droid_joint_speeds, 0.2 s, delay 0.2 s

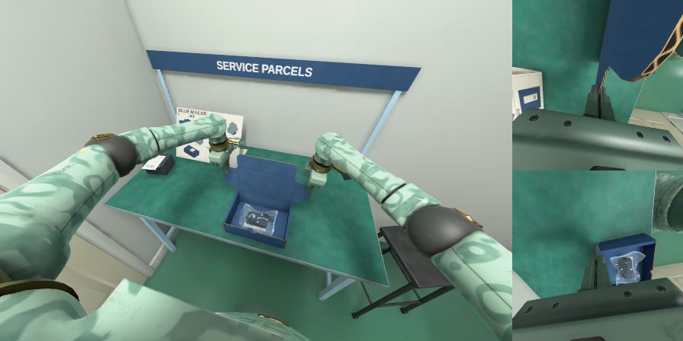R joints 67 6 -66 53 92 -103 -16, 560 -57 206, 3 8 -100, -100 1 -3, 2. L joints 75 36 -85 62 110 -91 -39, 564 281 209, 2 -8 -100, -100 4 -3, 2. Torso joints 472. Base. Head 16 45. Camera 107 22 713, 68 20 -70, 28 -96 0

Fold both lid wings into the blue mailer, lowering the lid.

[-0.08, 0.15, -0.05, 0.41, -0.04, -0.04, 0.92, 0.96, 0.01, 0.19, -0.09, 0.40, -0.10, 0.12, 0.83, 0.96, 0.000, 0.000, 0.000, 0.00, 0.00, 0.00]
